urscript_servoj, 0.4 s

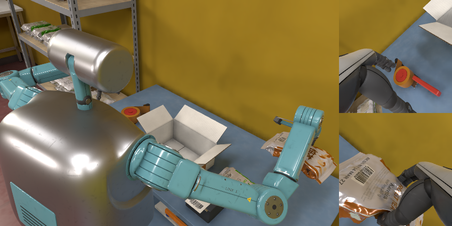R joints 47 51 -3 86 42 -90 10, 547 -513 1053, 0 0 -100, 97 -25 0, 62, tips 15 4 124, 21 81 126, 5 82 125. L joints 51 76 -41 118 65 -66 30, 478 352 1018, 0 0 -100, -99 17 0, 96, tips 15 12 123, 21 -106 124, 4 -106 125. Torso joints 325. Base. Camera -338 -513 1707, 70 44 -56, 54 -84 2
servoj([0.8249, 0.8855, -0.0496, 1.5070, 0.7336, -1.5694, 0.1818]) # right
rq_move(91) # right
set_thumb([0.015, 0.004, 0.124]) # right
set_index([0.021, 0.081, 0.126]) # right
set_middle([0.005, 0.082, 0.125]) # right
servoj([0.8903, 1.3245, -0.7153, 2.0594, 1.1415, -1.1465, 0.5228]) # left
rq_move(0) # left
set_thumb([0.015, 0.012, 0.123]) # left
set_index([0.021, -0.106, 0.124]) # left
set_middle([0.004, -0.106, 0.125]) # left
set_torso([0.325])
set_base([0.000, 0.000, 0.0000])

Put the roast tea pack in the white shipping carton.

servoj([0.8352, 0.7642, -0.1605, 1.7627, 0.6295, -1.7269, 0.4317]) # right
rq_move(131) # right
set_thumb([0.015, 0.008, 0.124]) # right
set_index([0.021, 0.078, 0.125]) # right
set_middle([0.005, 0.080, 0.125]) # right
servoj([0.8895, 1.3257, -0.7151, 2.0595, 1.1424, -1.1446, 0.5225]) # left
set_base([0.000, 0.000, -0.0002])
